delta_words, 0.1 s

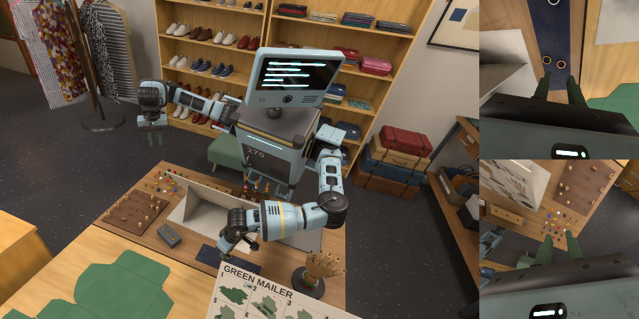R -306 583 845, 0 100 0, -95 0 -32, 26. L 31 822 495, -11 99 9, -63 0 -78, 31. Base. Camera 1703, 6 60 80, 100 -10 0

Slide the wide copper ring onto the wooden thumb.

R right 0 L left 12 down 38 away 4 tipnear 1 cw 1 tipright 1 B500500500
